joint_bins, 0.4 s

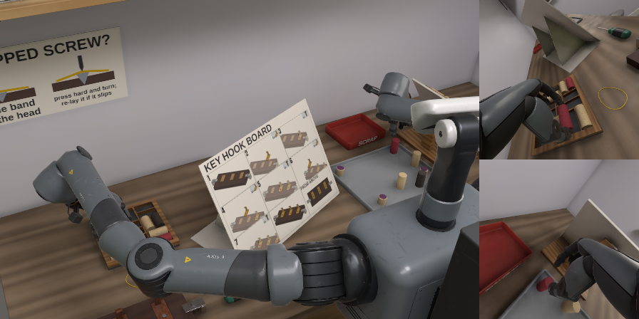R joints 61 74 -66 91 54 -91 106, 634 -455 852, 0 0 -100, 27 -96 0, 19, tips 17 22 123, 26 72 125, 6 44 75, -13 40 66. L joints 49 68 -31 56 110 -94 -83, 584 474 834, 0 -1 -100, -20 98 -1, 29, tips 16 -14 124, 26 -74 125, 6 -45 64, -13 -42 57. Torso joints 518. Base. Camera -441 627 1793, 72 -35 -60, -43 -90 1

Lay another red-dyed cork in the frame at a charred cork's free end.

124 128 118 132 125 137 138 52 128 128 128 128 128 128 128 128 128 128 128 128 120 126 126 134 125 138 130 37 128 128 128 128 128 128 128 128 128 128 128 128 127 128 128 128
